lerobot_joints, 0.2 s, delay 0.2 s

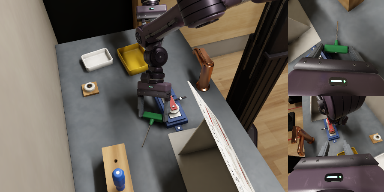R joints 27 50 -48 115 -53 -6 -136, 406 -26 167, 12 74 -66, 99 -16 0, 45. L joints 81 4 -135 76 -78 -19 40, 470 214 29, 20 60 -77, 77 -58 -26, 87. Torso joints 881. Base. Camera 612 704 774, -14 -61 -78, -97 24 -2
{"right_j1.pos": 26.8, "right_j2.pos": 50.0, "right_j3.pos": -47.7, "right_j4.pos": 115.2, "right_j5.pos": -52.8, "right_j6.pos": -6.4, "right_j7.pos": -135.8, "right_grip.pos": 40, "left_j1.pos": 80.8, "left_j2.pos": 4.1, "left_j3.pos": -135.2, "left_j4.pos": 75.8, "left_j5.pos": -78.0, "left_j6.pos": -19.0, "left_j7.pos": 39.8, "left_grip.pos": 79, "t1.pos": 881.5, "forward.pos": 0.0, "left.pos": 0.0, "turn_left.pos": 0.0}

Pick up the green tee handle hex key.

{"right_j1.pos": 26.8, "right_j2.pos": 50.0, "right_j3.pos": -47.7, "right_j4.pos": 115.2, "right_j5.pos": -52.8, "right_j6.pos": -6.4, "right_j7.pos": -135.8, "right_grip.pos": 40, "left_j1.pos": 80.6, "left_j2.pos": 3.9, "left_j3.pos": -135.2, "left_j4.pos": 75.6, "left_j5.pos": -78.1, "left_j6.pos": -19.2, "left_j7.pos": 40.0, "left_grip.pos": 37, "t1.pos": 881.4, "forward.pos": 0.0, "left.pos": -0.2, "turn_left.pos": 0.0}
